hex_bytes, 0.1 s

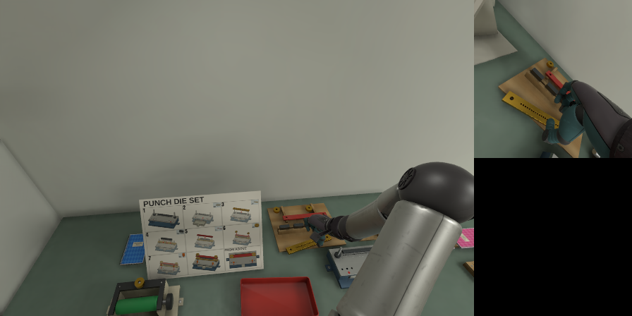R 292 781 513, -1 100 2, -32 -2 95, 21, tips 17 22 106, 17 72 107, 6 44 74, -10 40 66, -21 39 59. Base. Camera 846, 0 61 79, 100 0 0

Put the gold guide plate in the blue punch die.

8067FE804800800800CC08067C18068048328137FE80081580080081F7FB80D808800800800
